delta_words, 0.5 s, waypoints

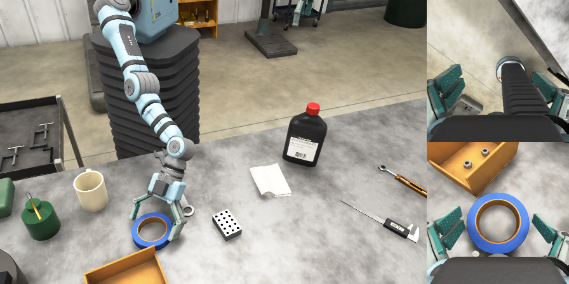R -146 761 520, -32 71 -63, -89 0 46, 120. L 335 451 1233, 0 100 0, -44 0 -90, 120. Camera 786, 2 65 76, 100 -3 0

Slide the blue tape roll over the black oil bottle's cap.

R right 0 tipaway 0 close 39 L right 0
